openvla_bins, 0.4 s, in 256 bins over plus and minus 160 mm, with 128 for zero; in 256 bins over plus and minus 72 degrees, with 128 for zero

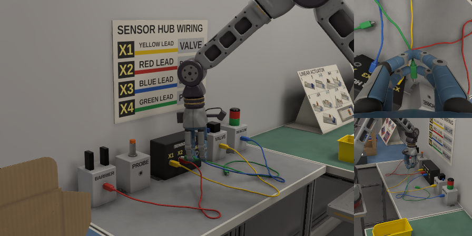R 61 112 1240, 7 97 23, -18 24 -95, 0, tips 19 -5 147, 18 5 148, -18 13 146, -18 -12 146. Camera 513, 1 -97 -24

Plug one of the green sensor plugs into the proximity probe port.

63 147 89 125 170 133 0 128 128 128 128 128 128 128 128 128 128 128 128
